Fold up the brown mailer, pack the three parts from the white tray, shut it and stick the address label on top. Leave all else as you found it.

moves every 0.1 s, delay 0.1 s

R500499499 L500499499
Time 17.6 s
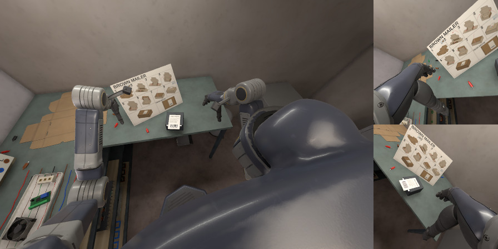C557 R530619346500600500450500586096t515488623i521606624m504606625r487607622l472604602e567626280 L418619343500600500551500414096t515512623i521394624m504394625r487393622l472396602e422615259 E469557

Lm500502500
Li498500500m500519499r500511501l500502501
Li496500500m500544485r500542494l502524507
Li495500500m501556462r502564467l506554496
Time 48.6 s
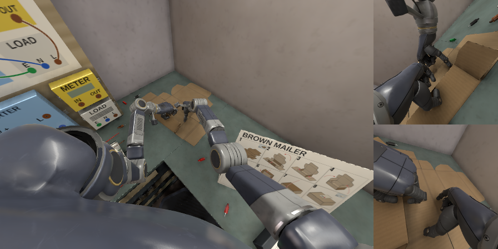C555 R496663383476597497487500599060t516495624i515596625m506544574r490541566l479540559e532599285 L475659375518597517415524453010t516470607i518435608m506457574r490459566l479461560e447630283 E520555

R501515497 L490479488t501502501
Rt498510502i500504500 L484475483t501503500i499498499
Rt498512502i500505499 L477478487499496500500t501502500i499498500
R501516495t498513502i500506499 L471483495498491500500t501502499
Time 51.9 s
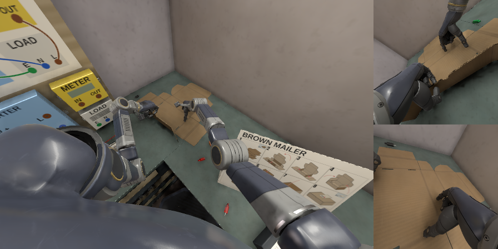C555 R496663385476597498487499599062t515493624i515596626m506544574r490541566l479540559e533596288 L448654375509599512436515425000t517466607i519445609m506457572r490459566l479461560e445630283 E520555

Lt500497500
Lt500500499i500502499
Rt496526501 Lt501492494i502509494m500500501r500500498l500500498
Lt502485490i503515489m500500498r500500497
R501510495t496527501 Lt503481488i504518486m500500497l501500497
R501496495i500490501 Lm500500497r500500497
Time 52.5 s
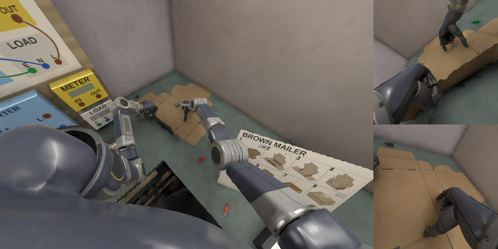C555 R496663385476597498487499599060t514494624i515594626m506544574r490541566l479540559e533596288 L448654375509599512436515425000t517463605i519449607m506456571r490459564l478461558e445630283 E520555

R498487494500497499500 Li504519486m500500497r500500497l501499497
R493488493501492497500t501503500i500503500 L500504496m500500497
R490494490502488495500t503484500i500509499 L500504493500499500500m500500497r500500497l500500498
R489498490502485495500t504480499i500510499 L500504491499498500500m500500497l500500498
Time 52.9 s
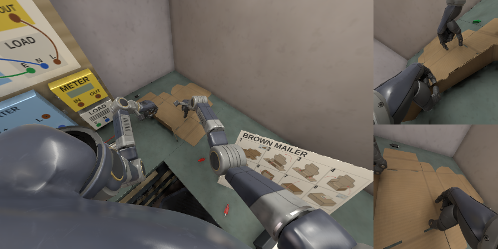C555 R495659381479598495481501598031t511519625i515585627m506544574r490541566l479540559e531600284 L448654374509599512436515425000t518463605i520449607m506456567r490460561l479460555e445630281 E520555

R491499489502484494500t503484499i500507499 L501504488
R492499489503483494500 L502504488499499500500m500499498r500499497l500499498
R491499488503483495500 L502504487500498500500
R491499487503483495500 L501504486500498500500
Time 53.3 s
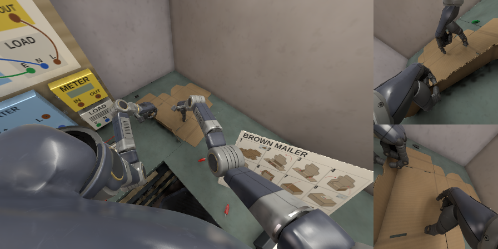C555 R490659377490599495455500589056t515499625i515595625m506544574r490541566l479540559e530601282 L448655370509599512438515423000t518463606i520449607m507456564r490459558l479460553e447632276 E520555

R491499486503483495500t500499500 L501503486499498500500m500500499r500499499l500499499
R491499486503483495500 L501503486499498500500
R492499486504483496500 L501503487499498500500
R492500486504483496500 L501503487499498500500t502481488r499499499
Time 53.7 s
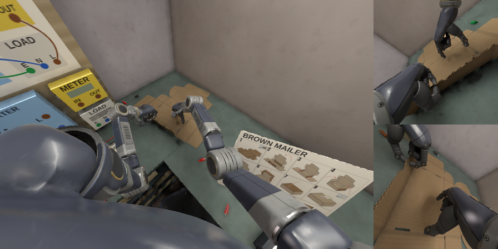C555 R486659372498600498436500577057t515498625i515595625m506544574r490541566l479540559e529602281 L448655366509599513440516422000t518463606i520449607m507455563r490458557l478459551e449632272 E520555

R492500486505484496500 L502503487499498500500
R492499487505484497500 L502503488499498500500
R492499488505484497500 L501503490499498500500
R492499489505484497500 L501503491
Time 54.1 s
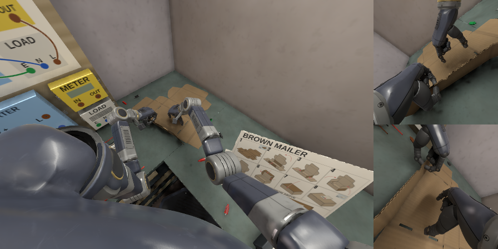C555 R483659367504600505418500558057t515498625i515595625m506544574r490541566l479540559e529605278 L449655362509599513442516420000t518463606i519449607m507455563r490458556l478458551e451633268 E520555

R493502491504487498500 L500503493t501488493i502512492
R497507495502493499500 L500503495t500498499i500502499
R500511498 L500500496t500501500i500499500
R501510499 L500494496499499500500t500503500i500498500
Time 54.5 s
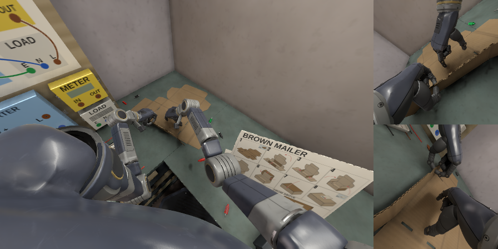C555 R480660364506599512409500542057t515498625i515595625m506544574r490541566l479540559e528606277 L449655360509599513443516419000t518463606i520449607m507455563r490458556l478458551e452633266 E520555

R501509499 L500487497t500504500i500497500
R501509498 L499480496t500506500i499491500m500500502r500501501l500501501
R502511497 L492479497500498501500t500506500i499490500m500501505r500502503l500501503
R502512498t500502500 L475483500499493501500t499513500i498484500m500500506r500502506
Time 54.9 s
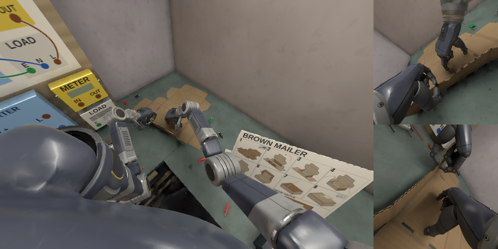C555 R480663365505599513409499542058t514496624i514595625m506544574r490541566l479540559e528605279 L448649359508599513444515418005t518469606i519443608m507455564r490458557l478459552e451633269 E520555

Rt501502500i501501500 L461489502498488500500t498517505i497480501m500500506r500500505
Ri501502500 L452497503498484500500t498514503m500500506r500500503l501502503
Rt500504501 L449504503499483501500t498507501m500501505r500500502l501502503
Ri500503500 L452509502499485501500t499502499r500500502l501501503
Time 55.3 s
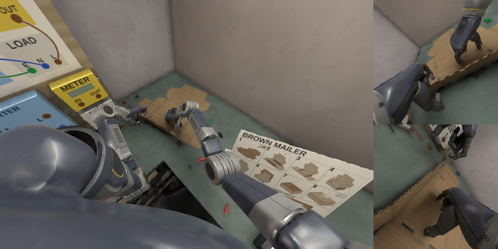C555 R479663365505599513409499542059t515495624i515594626m506544574r490541566l479540559e528605279 L433645360506599512458513410029t516484609i516423609m507456570r490459562l478460555e449633273 E520555

Rt500505501 L462511501499488501500t500500499m500500502r500500502
Ri500504499 L480506501r500500502l500500502
Rt500506501 L496502500500498500500r500500502
R503512496 L501500500l500500502
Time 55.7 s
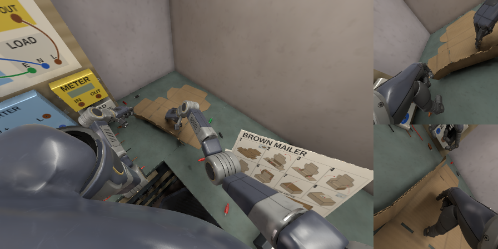C555 R480663365505599513409499542060t515495624i515596626m506544574r490541566l479540559e528605279 L417648361503599512474512404032t516485608i516421609m507456574r490459564l479461558e447632275 E520555

Rt500507501
hold
Rt499507501
Rt499508501
L501499500
Ri500499500
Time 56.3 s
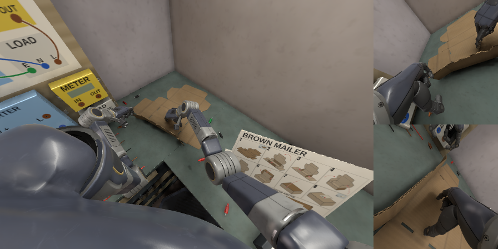C555 R480663365506599513409500542060t515496624i515597625m506544574r490541566l479540559e528605279 L417648361503599512475512404032t516485608i516421609m507456574r490459566l478461560e447632275 E520555

Rt499509501
L501500500
Rt500509501
Rt500510501 L501501500
Ri501498501 L500515504500499500500
R502513497 L500533508500498500500
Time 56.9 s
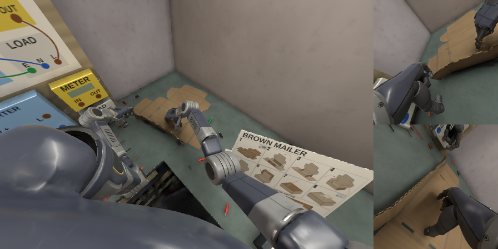C555 R480663365506599513409500542059t515496624i515598625m506544574r490541566l479540559e528605279 L417651361503599512476512404032t516485608i516421609m507456574r490459566l478461560e447632274 E520555

Rt500511501i501497501 L501536509500498501500
L502530508500499501500
Ri501497501 L504517513i500500501
L506502519
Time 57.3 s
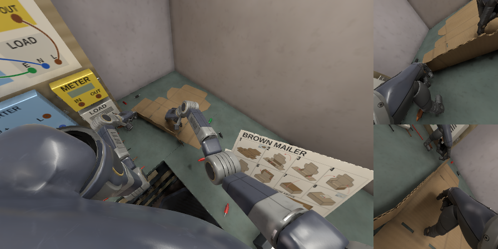C555 R479663365506599513409500542059t515496624i515597625m506544574r490541566l479540559e528605279 L417663366503599512477512403032t516485608i516421609m507456574r490459566l478461560e448632274 E520555

Rt500512501 L509494522
Rt500512502i501496501 L512493521
Rt500513502 L516494518
L521494516
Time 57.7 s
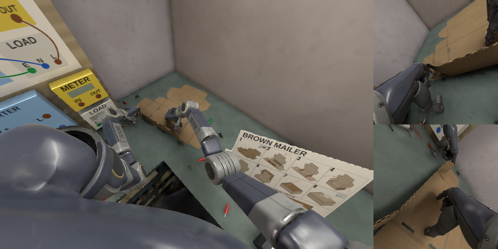C555 R479663365506599513409500542059t515496624i515597625m506544574r490541566l479540559e528605279 L422661374503599512477512403032t516485608i516421609m507456574r490459566l478461560e447632278 E520555

R503513496i501495501 L523493510
Rt500508501i501496501 L523490504
Rt500509501i500492501m500500498r500500498l500500499 L521491499
Rt501513502i501488502m500500497r500500497l500500497 L519492496
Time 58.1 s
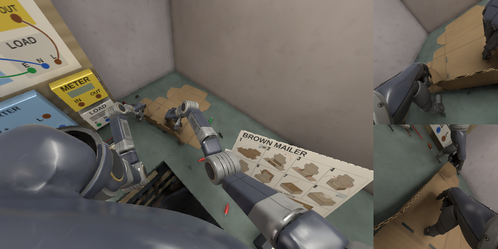C555 R479663365506599513409500542059t515496624i515597625m506544574r490541566l479540559e528605279 L431658377502599512477512403032t516485608i515421609m507456574r490459566l478461560e448632278 E520555

Rm500500497 L516493493
Rm500500497r500500497 L514494492t500498499i500502498
Rt500516501i501487501m500500497r500500497l501501498 L513497492t500498500i500503500
Rt500522501i501481501m500500497l501501498 L512500493t500494499i501506499m500501497r500500498l501500498
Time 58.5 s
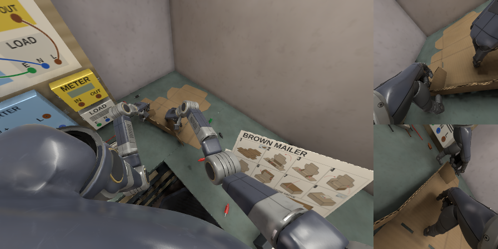C555 R479663365505599513409499542059t515495624i514596626m506544570r490541563l479540556e528605279 L438655375502599512478512403031t516485608i516422608m506456575r490459566l478461560e450632275 E520555

Rt500524501i501479501m500500497r500500497l501501498 L510502493t500490498i501509498m500500497r500500497l501500497
Rt501520501i502484501m500500497l500500498 L508502493t501487497i502511496m500500497
Rt502512501i502491501m500500497r500501497l500500498 L507501494t501501500i500500499m500500502r500500502l500500502
Rt502506500i502497500m500500497l500500498 L506501494t502504500i500499501
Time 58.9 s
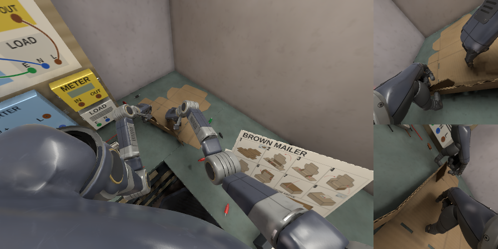C555 R479662366505599513409499542047t514503625i514588627m506544566r490541560l479541554e528605279 L441655372502599512477512403018t514476606i517432606m506456572r490459563l479461557e451633272 E520555

Rt502502500i501500500r500501497l500501498 L505501494t502503500i500500501m500501502r500500502l500500502
Rt501499500i500502500m500501499r500501498 L504501494t501496499i501506499m500501498r500500498l500499498
Rt501498500i500503500m500500501r500501500l500500501 L503501494t501489497i502511496m500500497r500500497l501500497
Rt501497500i500504500m500500503r500500502 L502501495t501485496i502513495m500500497r500500497l501500497
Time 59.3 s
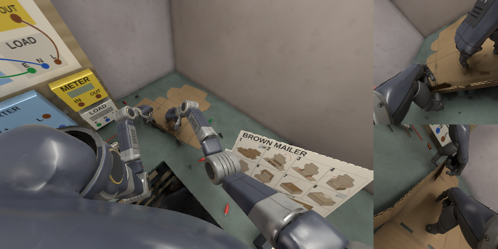C555 R479662366505599513409499542047t514505625i514588626m506544564r490542557l478541552e528604279 L443656369502599512477512403019t516478606i518433606m506456573r490459564l479461558e452633269 E520555

Rt502496500i501505499m500499504r500499503l501499503 L501500495t502486496i502512495m500500497r500500497l501499498
Rm500500504r500499504l501499503 L501500495t502489496i501506498m500500497r500500497l501499498
Rt502495500i501506499m500500504l501499503 L501501495t502491496i500501500m500500497l500500498
Rr500500503 L501501495i499500502m500500497r500500497l500500498
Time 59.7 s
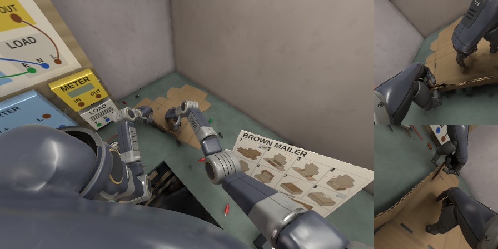C555 R479663366506599513409500542049t513504625i515591626m506544568r490541561l479540555e528604279 L444656367502599512477512403007t515471606i520445602m506454570r490459561l479460555e453633267 E520555

Rm500500502l500500502 L501501495t503488495i500505501m500500497l500500498
Rm500500502r500500502 L501501496t503490496i501506500m500500497r500499497l500499498
Ri500503500 Lt503493497i501505500m500500497r500499497l500499498
Rl500500501 Lt502499499i500502501m500500497l500499498
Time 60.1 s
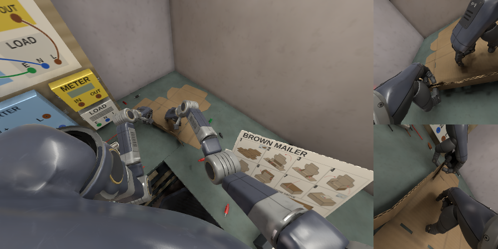C555 R479663366506599513409500542049t513504625i515592626m506544571r490541563l479540557e528604279 L444655366502599512477512403003t516466606i519444605m506453567r490459558l479460553e453633266 E520555

Rm500500501r500499501 L501503498t502501499i499500501m500501498r500499498
Lt502502501m500502499r500499500
Lt501500500i500501500m500501501
Lt501499500i500499501m500503510r500502510l501502508
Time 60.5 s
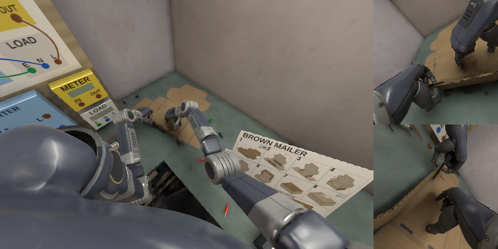C555 R479663366506599513409500542050t513504625i515594626m506544572r490540564l479540558e528604279 L444656366502599512477512403004t517468606i519443606m506453564r490458556l478459551e454633265 E520555

Lt500496498i500501500m500503508r500502508l501502507
L500502499t501495498i501503499m500502503r500500503l500500503
Lm500499499r500500497l500500498
Li500503499m500500498r500500498l501500498
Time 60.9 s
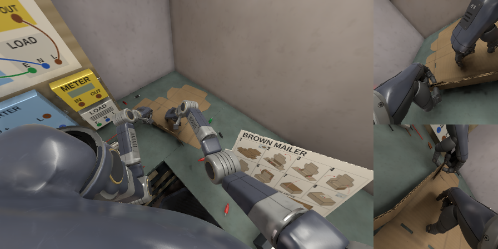C555 R479663366506599513409500542050t513504625i514594626m506544573r490540565l479540558e528604280 L443655366502599512477513403002t517466606i519443607m506456567r490459562l479460556e454633266 E520555

L500504499t500499500i500501500m500501500r500501501l501501501
L501503498t500501500i500499500m500500502l500500502
L501498500t500502500i500498500m500500502r500500502
L501492502t500504500i499496500l500500501
L501485504t500505501i499496500
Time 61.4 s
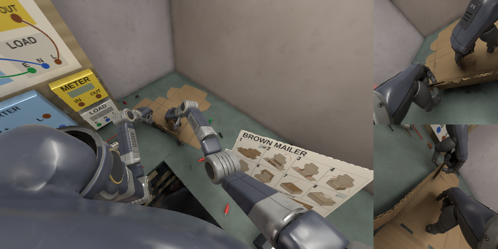C555 R479663366506599513409500542050t513504625i514594626m506544573r490540565l479540558e528604280 L444655366502599512477512403003t517467606i519441607m507456567r490460563l479461557e454633266 E520555

L501479506
L501477516498495500500t500502500i500498500
L500477528495489499500t500500499i500499500e485493537
L500484539494486499500t501499499i500499500m500501503r500500501l500500501e484489544
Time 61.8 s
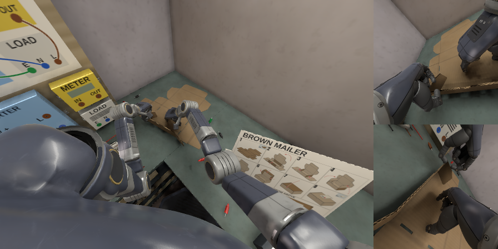C555 R479663366506599513409500542050t513504625i514594626m506544573r490540565l479540558e528604280 L444647369502599511480511403010t517472607i518437607m507456568r490460564l479461557e451633272 E520555

L499494547494485500500i500499500m500501504r500500502
L501499550494486500500m500500505l500500502
L500499550495486499500
L499500550495486499500
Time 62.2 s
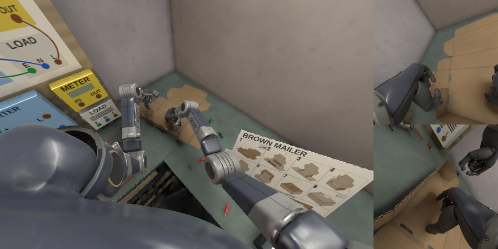C555 R479663365506599513409500542051t513503625i515594626m506544573r490540565l479540558e528604279 L444643389502600501502501400010t518471606i518436607m507457572r490460565l479461559e446627293 E520555

L499500550495486500500m500500501
L500503547495487500500
L500506544495487500500
L500516533496488500500
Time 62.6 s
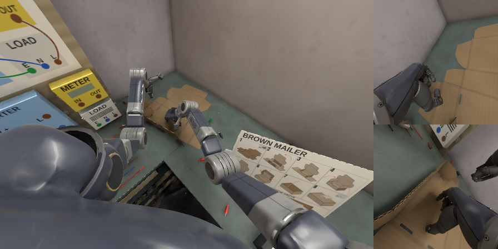C555 R479663365506599513409500542051t513503625i515594626m506544573r490540565l479540558e528604279 L443643410504600493523492403010t518471606i518436607m507456574r490460566l479461559e447613314 E520555

L500530518497490500500
L501540507497492500500
L501541502498493500500
L501530500499496500500
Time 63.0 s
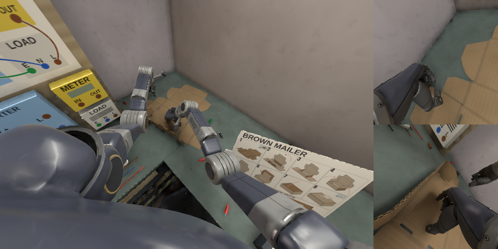C555 R479663365506599513409500542051t513503625i515594626m506544573r490540565l479540558e528604279 L443657420506599486539485409010t518471606i518436607m507457574r490460566l479461559e449600325 E520555

L501513499
hold
L500500499
hold
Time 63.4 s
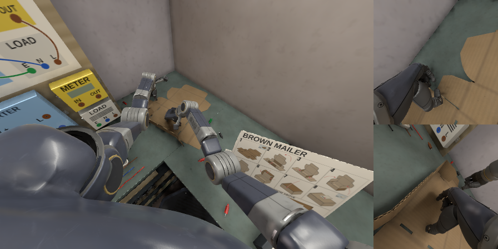C555 R479663365506599513409500542051t513503625i515594626m506544573r490540565l479540558e528604279 L443663420506599486541484410010t518471606i518436607m507457574r490460566l479461559e450600325 E520555

L501506499
L501514500
L501514500
L501508500
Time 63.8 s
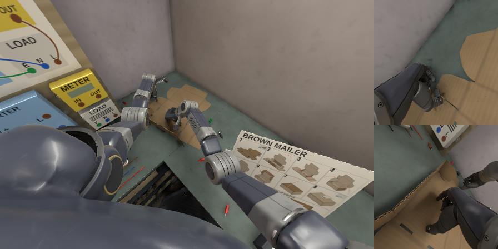C555 R479663365506599513409500542051t513503625i515594626m506544573r490540565l479540558e528604279 L443666420506599486541484410010t518471606i518436607m507457574r490460566l479461559e450599326 E520555

L503504498
L504502496i499499501
L505502495
L506502495
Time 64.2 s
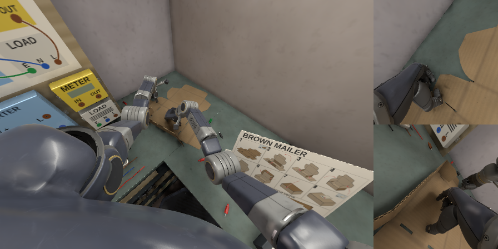C555 R479663365506599513409500542051t513503625i515594626m506544573r490540565l479540558e528604279 L444668420506599486541485410010t518471606i518436607m507457574r490460566l479461559e450599326 E520555

L506500495i500499501
L504497496i500500501
L504494497
L504491498i500503500
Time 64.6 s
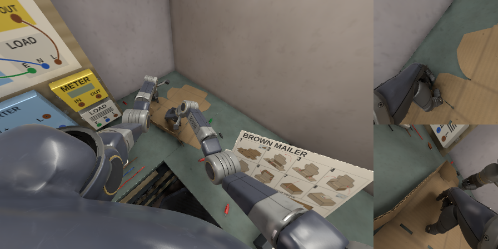C555 R479663365506599513409500542051t513503625i515594626m506544573r490540565l479540558e528604279 L445666419506599486541485410012t518471606i517432609m507457574r490460566l479461559e451602324 E520555

L505488497
L507484496i501505498
L509482494i501506498
L512481492i501507497
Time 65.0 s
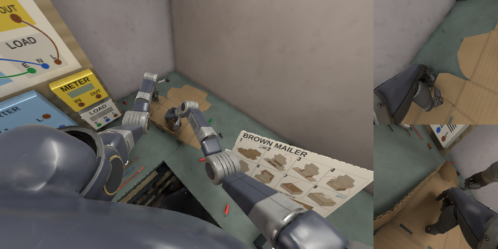C555 R479663365506599513409500542052t513502625i514594626m506544573r490540565l479540558e528604279 L446661418506599486542485410012t518471606i517431610m507457574r490460566l479461559e451603323 E520555

L517481489i501507497
L521484486i501507497
L524489484i501507498
L525495482
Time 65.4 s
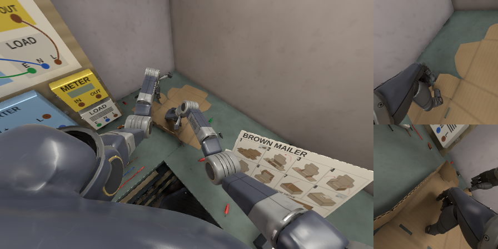C555 R479663365506599513409500542053t513501625i514593626m506544573r490540565l479540558e528605279 L452652415506599487542486410010t518471606i518435607m507457574r490460566l479461559e453607320 E520555

L525502481
L524508482i500499502
L523513483i499497503
L521516484i499494505
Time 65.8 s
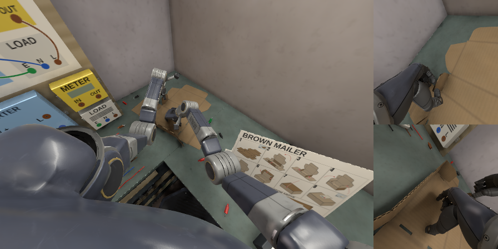C555 R479663365506599513409500542052t513501625i514594626m506544573r490540565l479540558e528604279 L462650408506599487541486410006t518471606i519443603m507457574r490460566l479461559e456612315 E520555

L519515488i499496503
L516517490i499496502
L513518492
L508517494
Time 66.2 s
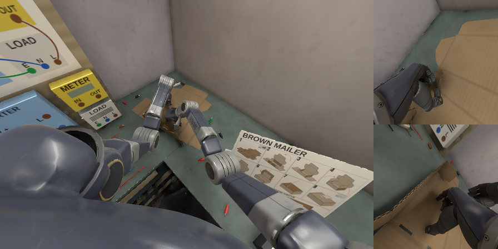C555 R479663365506599513409500542053t513501625i514594626m506544573r490540565l479540558e528604279 L470658402506599486541485410010t518471606i518436609m507456574r490460566l479461559e458616311 E520555

L505515496
L503512498
L502493499
L501466500e497495507
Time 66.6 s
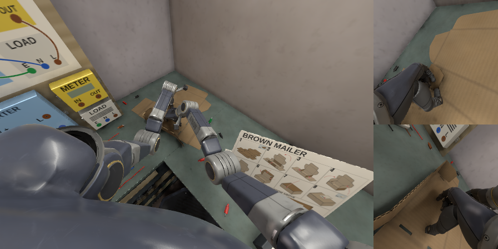C555 R479663365506599513409500542053t513501625i514594626m506544573r490540565l479540558e528604279 L473664401506599486541485410010t518471606i517435609m507457574r490460566l479461559e459618308 E520555

L492454501i500500499
L479459503
L465473505i500501499
L454488507
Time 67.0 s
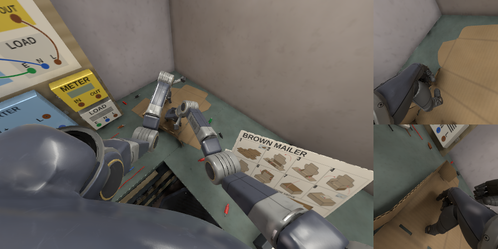C555 R479663365506599513409500542053t513501625i514594626m506544573r490540565l479540558e528604279 L468648401506599486541485410010t518471606i517435608m507457574r490460566l479461559e457615312 E520555

L448498507
L447501507
L447500508
L448499508
